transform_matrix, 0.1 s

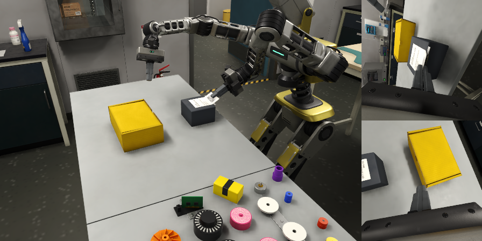R 650 -138 170, 25 47 -85, 97 -7 24, 0. L 399 -16 92, 87 2 -50, -50 -1 -87, 0. Base. Camera 899 970 623, -28 -81 -51, -94 34 -2
right matrix: -0.054 0.968 0.246 0.650 0.880 -0.070 0.471 -0.138 0.473 0.242 -0.847 0.170; gripper: 0.000
left matrix: 0.020 -0.497 0.868 0.399 -1.000 -0.011 0.016 -0.016 0.001 -0.868 -0.497 0.092; gripper: 0.000
base: 0.000 0.000 0.000

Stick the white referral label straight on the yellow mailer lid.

right matrix: -0.055 0.968 0.247 0.649 0.879 -0.070 0.471 -0.138 0.473 0.243 -0.847 0.170
left matrix: 0.015 -0.499 0.866 0.398 -1.000 -0.007 0.013 -0.016 0.000 -0.866 -0.499 0.097
